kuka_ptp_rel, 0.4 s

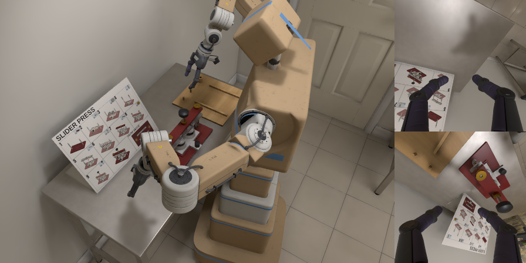R joints 123 27 -98 134 -69 1 81, 358 -125 255, 37 21 -90, -49 87 0, 70, tips 0 -44 146, 0 43 147. L joints 121 63 -124 125 -67 -16 65, 407 391 165, 42 6 -91, -14 99 0, 46, tips 0 32 146, 0 -31 147. Torso joints 574. Base. Camera 3 922 1200, 19 -62 -76, -96 -29 0

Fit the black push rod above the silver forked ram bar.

END
